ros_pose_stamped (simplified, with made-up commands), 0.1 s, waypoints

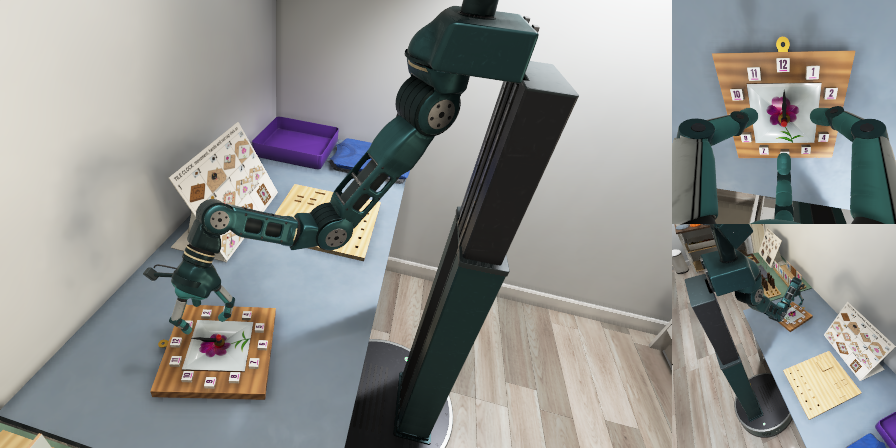R 475 313 131, 0 1 -100, -30 -96 -1, 70, tips 0 -43 152, 37 22 151, -37 21 151. Base. Camera 118 841 857, 12 -79 -60, -97 -21 9
pose: {position: {x: 0.4751, y: 0.3131, z: 0.1312}, orientation: {x: -0.989, y: 0.150, z: 0.001, w: 0.003}}
gripper: {position: 0.0697}
thumb: {thumb_x: 0.0000, thumb_y: -0.0432, thumb_z: 0.1516}
index: {index_x: 0.0374, index_y: 0.0216, index_z: 0.1508}
middle: {middle_x: -0.0372, middle_y: 0.0215, middle_z: 0.1507}
base: {forward: 0.0000, left: 0.0000, turn_left: 0.000}

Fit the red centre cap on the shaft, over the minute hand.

pose: {position: {x: 0.4895, y: 0.3164, z: 0.1583}, orientation: {x: -0.989, y: 0.150, z: 0.002, w: 0.002}}
gripper: {position: 0.0686}
thumb: {thumb_x: 0.0000, thumb_y: -0.0433, thumb_z: 0.1516}
index: {index_x: 0.0365, index_y: 0.0213, index_z: 0.1504}
middle: {middle_x: -0.0370, middle_y: 0.0216, middle_z: 0.1504}
base: {forward: -0.0003, left: 0.0000, turn_left: 0.000}
